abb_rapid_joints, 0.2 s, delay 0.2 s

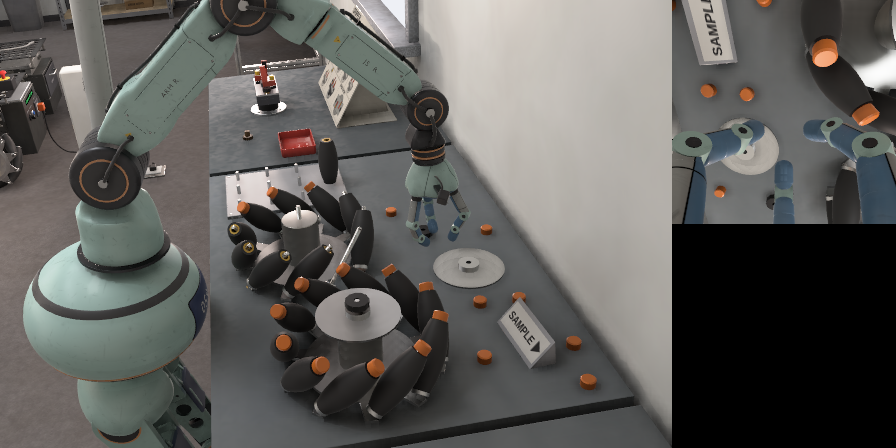R joints 1 35 93 -5 43 -149, 558 -20 173, 7 -6 -100, -88 46 -9, 40, tips 0 -28 146, 24 14 147, -24 14 147. Torso joints 318. Base. Camera 325 -1177 895, 3 86 -51, 99 -8 -7
MoveAbsJ [0.5,35.2,93.3,-5.1,42.9,-149.4], vmax, fine, tool0;
g_MoveTo 40.4;
Set_thumb [0.0,-28.5,146.5];
Set_index [24.5,14.0,146.5];
Set_middle [-24.3,13.9,146.5];
Set_torso [318.0];
Set_base [0.0,0.0,0.0];

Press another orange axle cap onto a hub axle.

MoveAbsJ [10.3,44.5,78.4,-0.6,51.2,-161.0], vmax, fine, tool0;
g_MoveTo 40.6;
Set_thumb [0.0,-28.0,146.8];
Set_index [23.9,14.2,146.7];
Set_middle [-24.4,14.3,146.1];
Set_base [0.2,-0.1,0.0];
